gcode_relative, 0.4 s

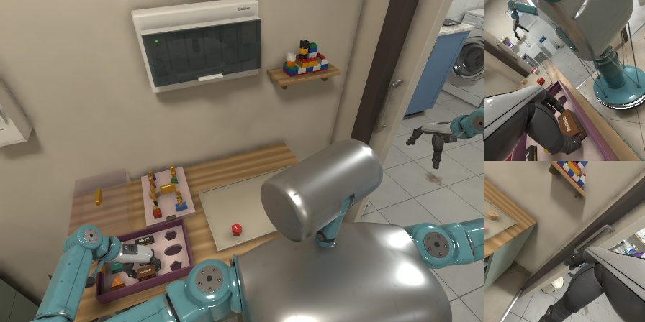R 398 -463 256, 0 0 -100, 100 0 0, 96, tips 15 -12 123, 21 106 124, 4 106 125. L 299 441 42, 0 0 -100, -14 99 1, 31, tips 15 -14 124, 15 -76 125, 6 -45 63. Base. Camera -146 208 826, 74 -12 -66, -19 -98 -3

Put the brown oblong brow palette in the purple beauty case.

T2 G91 G1 X0.0 Y0.5 Z-8.7 A0.0 B0.0 C0.0 S15.9
